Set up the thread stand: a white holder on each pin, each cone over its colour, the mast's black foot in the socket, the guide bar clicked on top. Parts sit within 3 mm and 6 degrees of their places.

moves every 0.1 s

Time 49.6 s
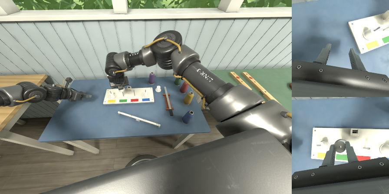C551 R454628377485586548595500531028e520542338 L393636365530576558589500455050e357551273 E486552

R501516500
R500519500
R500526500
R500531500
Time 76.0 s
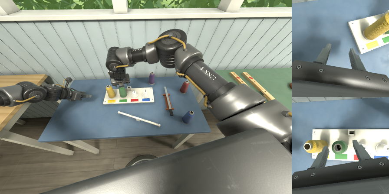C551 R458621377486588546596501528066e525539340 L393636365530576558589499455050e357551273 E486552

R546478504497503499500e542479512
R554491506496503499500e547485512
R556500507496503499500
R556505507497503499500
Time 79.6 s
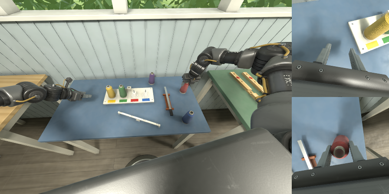C551 R580640393498597525600500505045e616547332 L393636365530576558589500455050e357551273 E486552

R500500500
hold
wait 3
R494493499
R486486498
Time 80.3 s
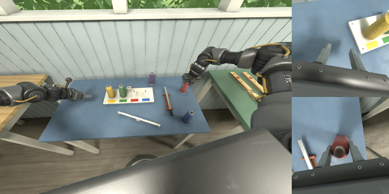C551 R579639393498597525600500505045e615546332 L393636365530576558589500455050e357551273 E486552

R471480496
R458479494e478486513
R450480494
R449483494
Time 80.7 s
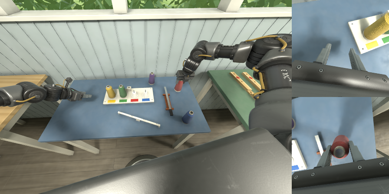C551 R564631391499597526600500505045e608541337 L393636365530576558589500455050e357551273 E486552

R449484494
R450484494
R449482495
R449481495e459485512
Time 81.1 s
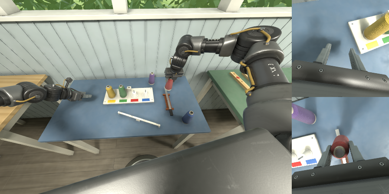C551 R542624389498597525600500505045e593538343 L393637365530576558589500455050e357551273 E486552

R449481496
R450483495
R449484494e454486506
R449486494e451482503
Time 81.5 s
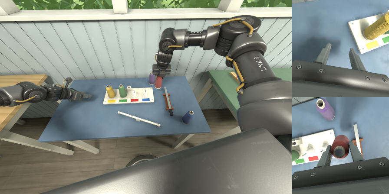C551 R521617387499597525600500505045e575532346 L393636365530576558589500455050e357551273 E486552

R449488492e451485501
R447490491e449486498
R448494490e449488495
R448497489
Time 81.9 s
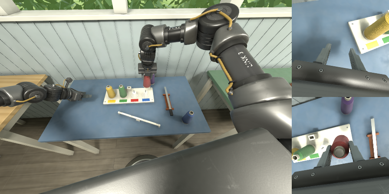C551 R499613383499597525600500505045e553526345 L393637365530576558589500455050e357551273 E486552

R450501488
R451504488
R463508491
R477511494
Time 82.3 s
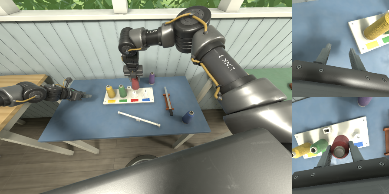C551 R480614378499597525600500505045e535528342 L393637365530576558589499455050e357551273 E486552

R491508498
hold
R501499500
hold
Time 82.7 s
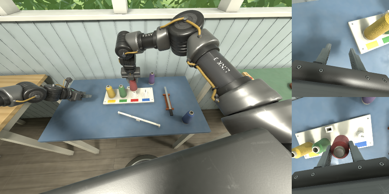C551 R477617378498597525600500505045e532530342 L393636365530576558589500455050e357551273 E486552

hold
hold
R500508500
R500518500
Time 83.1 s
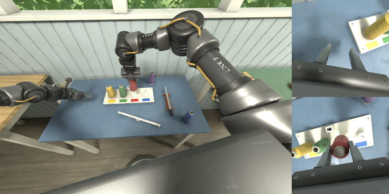C551 R477618378498597525600500505045e532531342 L393636365530576558589500455050e357551273 E486552

R500529500
R500535500
R500532500
R500523500
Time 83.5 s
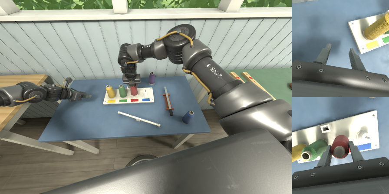C551 R477631378499597525600500505045e531540343 L393637365530576558589499455050e357551273 E486552

R500513500
R501507499500500500521
hold
R500501500
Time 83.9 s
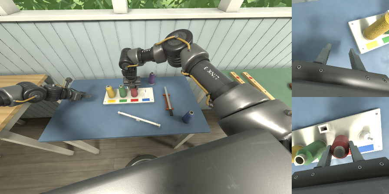C551 R477635378498597525600500505047e531542343 L393636365530576558589500455050e357551273 E486552

hold
hold
hold
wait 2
R501489499499495500500
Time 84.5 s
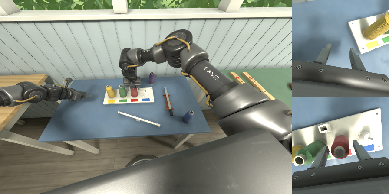C551 R477635378499597525600500505066e530543343 L393636365530576558589500455050e357551273 E486552

R502477497498489501500
R510464492497482501500
R520461484497477501500e540465505
R532470477497474502500e552468505
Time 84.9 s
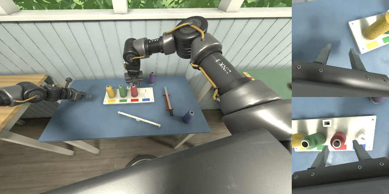C551 R481622375492597521596502529066e541532344 L393637365530576558589499455050e357551273 E486552

R541487471497473502500
R547498469497473503500
R549503469497473503500
R549504470498473504500
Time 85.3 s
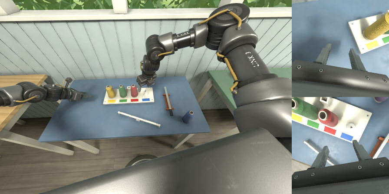C551 R499619362482597513578506563066e567527346 L393637365530576558589499455050e357551273 E486552

R550503471499473504500
R551502472500473505500
R551500473500474505500
R551500473501474506500
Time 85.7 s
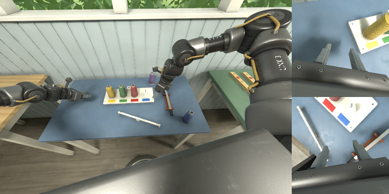C551 R520620351472596504548511587066e595529340 L393636365530576558589499455050e357551273 E486552

R550500473502474506500e563507470
R550501473502474507500e562508464
R549501473503475507500
R548503472504475508500
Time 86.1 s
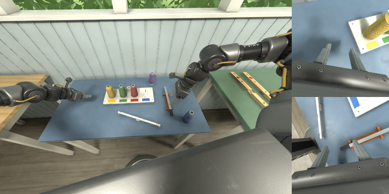C551 R541620340462593495511510599066e622533325 L393636365530576558589499455050e357551273 E486552

R548503472504475509500
R548504471504475509500
R546505472505477509500
R537506478504484506500
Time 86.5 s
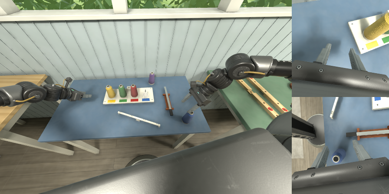C551 R561621328453587486475502597066e642542304 L393636365530576558589500455050e357551273 E486552

R527505485
R513503493500498500500
hold
R500501500
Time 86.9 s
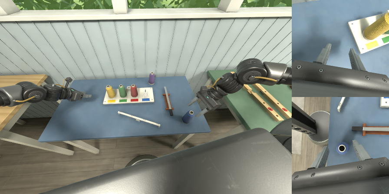C551 R568623324452586485469500595066e647545296 L393636365530576558589500455050e357551273 E486552

hold
hold
R501508500
R501517501
